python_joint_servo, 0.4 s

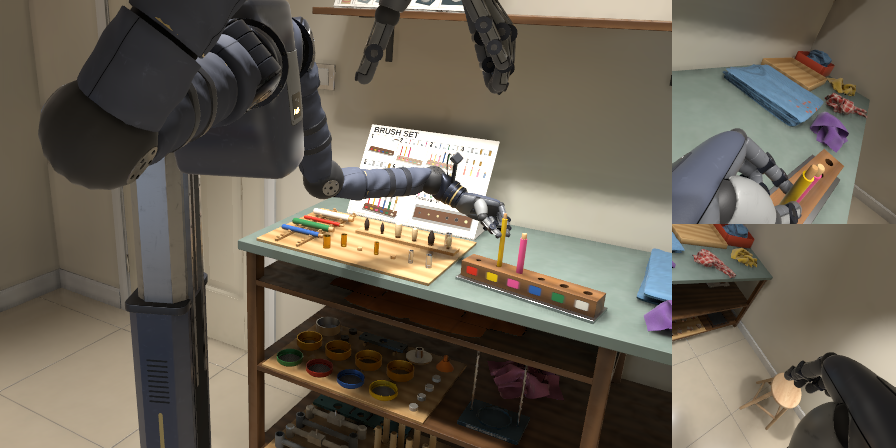R joints -49 80 105 116 98 -107 17, 316 -469 582, 0 0 -100, 100 0 0, 96, tips 15 -12 123, 21 106 124, 4 106 125, -13 107 122, -28 104 102. L joints 10 21 26 69 77 -59 -6, 565 394 132, 34 -80 -50, -92 -40 2, 1, tips 15 -35 125, 16 -58 126, 7 -43 69, -10 -41 61, -21 -40 55. Torso joints 850. Base. Camera 282 -1073 643, -7 94 -33, 100 9 3
right.servo_j([-0.852, 1.394, 1.825, 2.030, 1.709, -1.869, 0.304])
right.gripper.move(0.096)
right.move_thumb(0.015, -0.012, 0.123)
right.move_index(0.021, 0.106, 0.124)
right.move_middle(0.004, 0.106, 0.125)
right.move_ring(-0.013, 0.107, 0.122)
right.move_little(-0.028, 0.104, 0.102)
left.servo_j([0.167, 0.362, 0.462, 1.207, 1.341, -1.027, -0.098])
left.gripper.move(0.001)
left.move_thumb(0.015, -0.035, 0.125)
left.move_index(0.016, -0.058, 0.126)
left.move_middle(0.007, -0.043, 0.069)
left.move_ring(-0.010, -0.041, 0.061)
left.move_little(-0.021, -0.040, 0.055)
torso.move(0.850)
base.move(0.000, 0.000, 0.000)

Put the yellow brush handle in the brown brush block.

left.servo_j([0.193, 0.347, 0.469, 1.092, 1.377, -1.014, -0.209])
left.gripper.move(0.000)
left.move_thumb(0.016, -0.040, 0.123)
left.move_index(0.017, -0.052, 0.124)
left.move_ring(-0.010, -0.040, 0.062)
left.move_little(-0.021, -0.040, 0.056)
